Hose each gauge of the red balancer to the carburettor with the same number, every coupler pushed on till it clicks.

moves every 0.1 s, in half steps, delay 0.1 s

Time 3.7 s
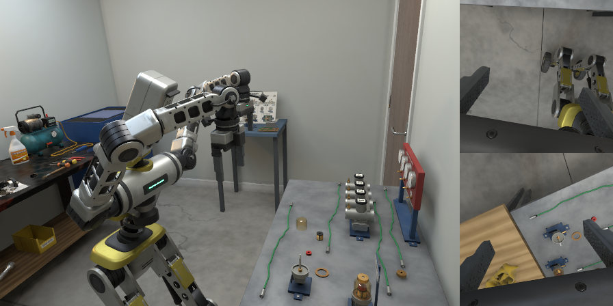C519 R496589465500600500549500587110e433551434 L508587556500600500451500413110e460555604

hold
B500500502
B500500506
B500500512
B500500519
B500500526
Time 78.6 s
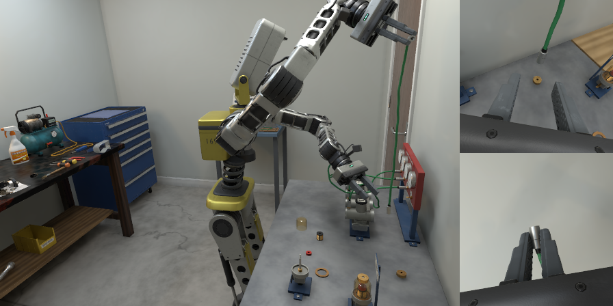C519 R607505449556543429453587516011e533529456 L610628489543550425413501451040e595596602

L526514446500500498500e486502446
L524512452e486500452
L520510462e488498460
L512504480e494496476
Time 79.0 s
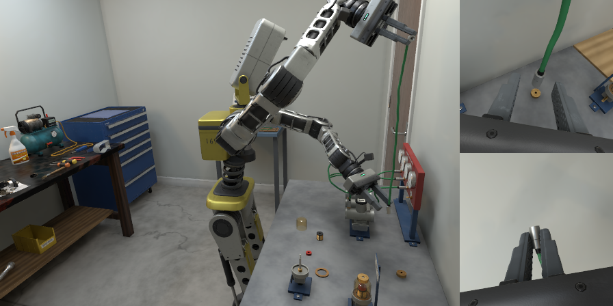C519 R607505449556543429453587515011e533528456 L616632477544549425413502451040e592596590

hold
L502500500
hold
L500500500
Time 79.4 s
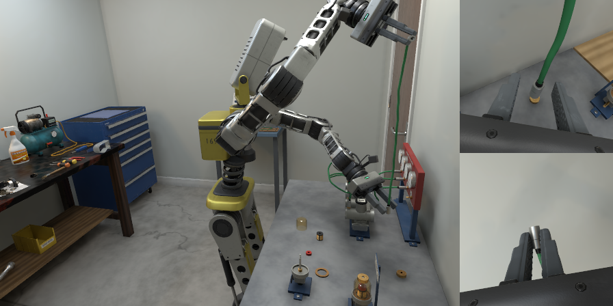C519 R607505449556543429453587515011e533528456 L617632474544549425413502451040e591596587

L500500502500500500460
L500500502
hold
hold
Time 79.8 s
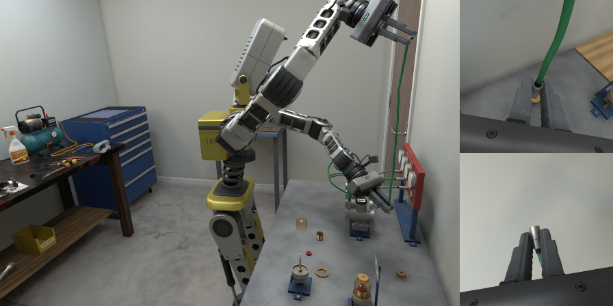C519 R607505449556543429453587515011e533528456 L618632474544549425413502451012e591596587

R500504502
R500520514498494504500 L496496504500498500500
R500542528496486510500 L492492512
R500564546492476518500e486516478 L480480532500496500500
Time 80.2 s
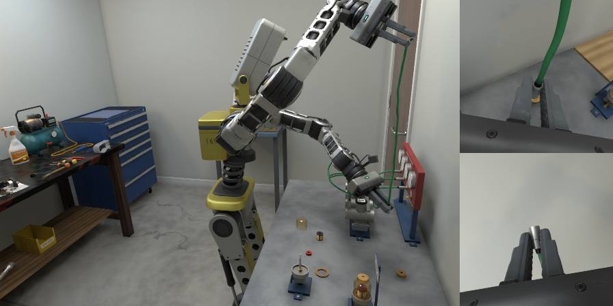C519 R607507450556543430451586514011e533529455 L617632475544549425413502450012e592596587

R502582558490470522500e482514476 L466468550500494500500
R502592566488468524500e490520478 L454458568500494500500
R500598566490468526500e500526482 L452454578500492500500
R502600566490468526500e506528484 L460456588500490500500
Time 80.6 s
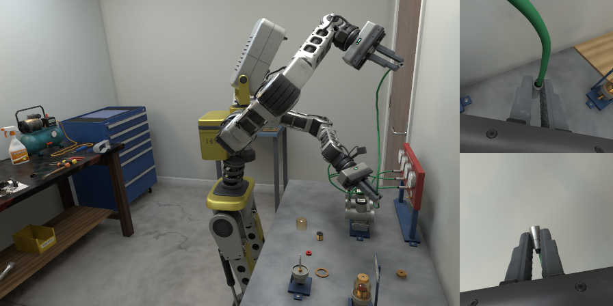C519 R607524462563547438438578496011e530533450 L610626485547549427415502447012e594595597

R502598566490466524500e510524488 L468460596500490502500
R500596566488466524500 L482468602500490502500
R502598566488466526500 L496476606500488500500e502488586
R506600564488466526500 L510486608502488500500e496486594
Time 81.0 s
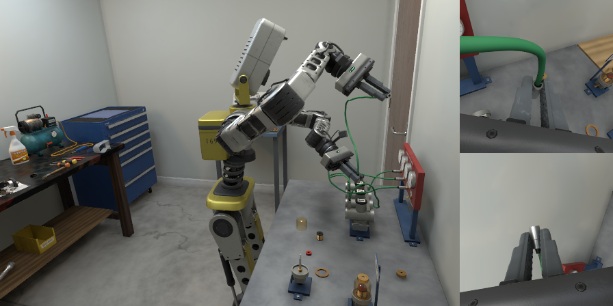C519 R607545477568554450429565473011e532539447 L603617505552549430419501441012e597593612

R510600562488466524500 L520492608502488502500e486490598
R512600562488466524500 L524494608500488502500e476490604
R514600560488466526500 L526496608500488500500e468486608
R516600558488466526500 L528496608500490500500e456482608
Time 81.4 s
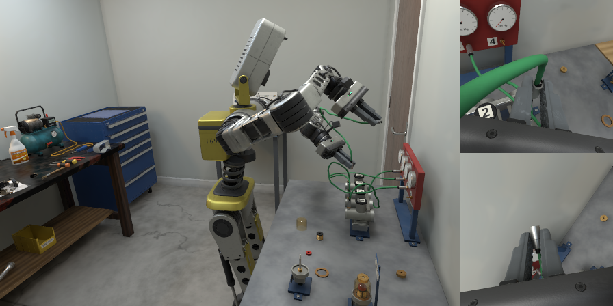C519 R609568490568563462428547448011e538544448 L606615529558550435425501434012e594591634

R518600556488466526500 L528496608500490500500e446476608
R520600556488464526500 L534496606500488502500e438474600
R520600554488466526500e546544524 L540496602500488502500e432474592
R524602550488466524500e546546528 L540498602500490500500e424472584
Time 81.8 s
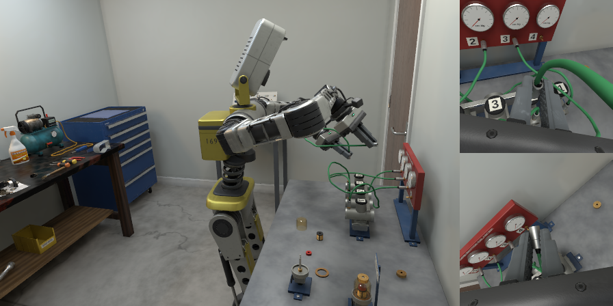C519 R613590503563573473437527427011e547550453 L613614553563550440431501428012e582586658

R530602544490468522500 L536504602500490500500
R538600532490472520500 L524522600500488502500
R548598518492476516500 L514544590500488502500
R560594506494480512500 L508572558500490500500
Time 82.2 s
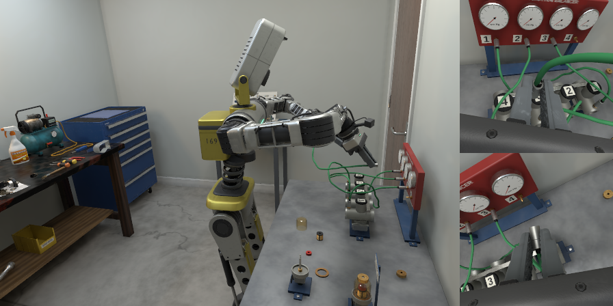C519 R620612513555581481453510412011e557560459 L620615575567550445437500422012e564581674

R564590496494484512500 L508594524500492500500
R564582490496488510500 L510596498500494500500
R560570490498490506500 L508586488500496500500
R546554490498492504500 L504566488e522534478
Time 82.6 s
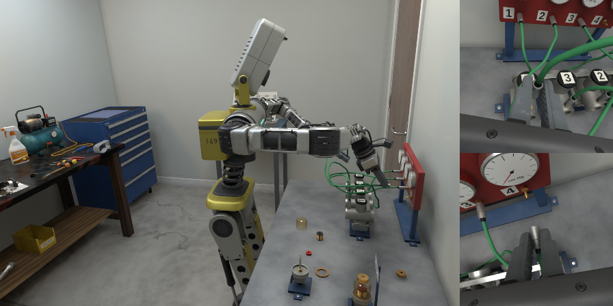C519 R633632513549586484465502407011e563571466 L622633582570550449442500419012e561586676

R532536492498496502500 L502546490500498500500e518520484
R518516496 L502522494e510512490
R506504498500500500500
hold
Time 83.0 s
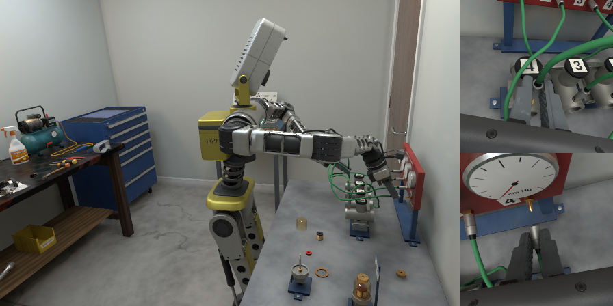C519 R640641512547587484468500405011e565576470 L623644580571550450443500418012e565591672

hold
L500500500
R500500500
R504500498 L500504498
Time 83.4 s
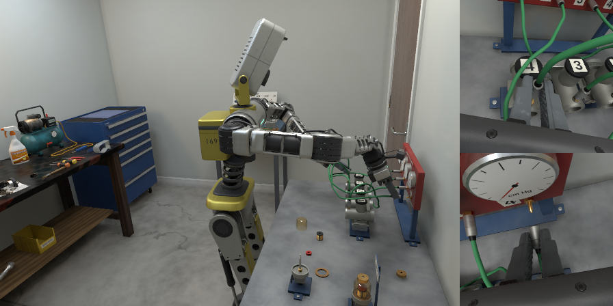C519 R640641512547587485468500405011e565576470 L623644580571550450443500418012e565591672

R510500496 L502510498
R514498496500498500500 L504516498502500502500
R516498496 L504518500
R516500494 L502516500
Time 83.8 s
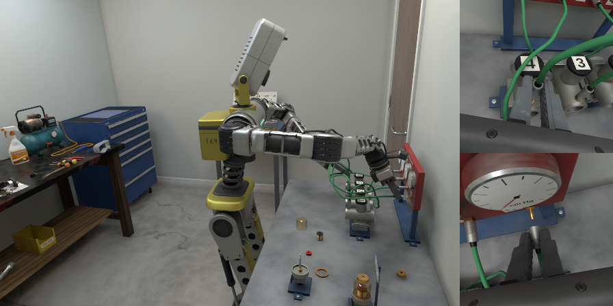C519 R643641511548587485469500405011e565576471 L623647580571551451443500418012e565592671

R516500494 L500516498
R516500496500500498500 L500516500
R514500496 L500514500500500502500
R512498496498500496500 L500516500
